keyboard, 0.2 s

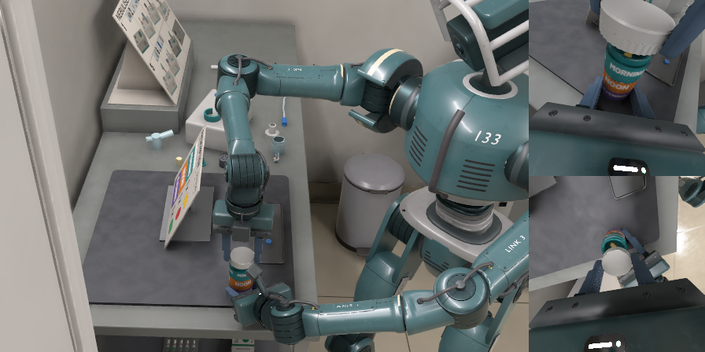R -5 875 884, 0 100 0, 100 0 -9, 49. L -1 977 887, -40 46 79, 89 0 45, 49. Base. Camera 1880, 3 61 79, 100 -4 0

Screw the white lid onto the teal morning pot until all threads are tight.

R> x9 L> x9
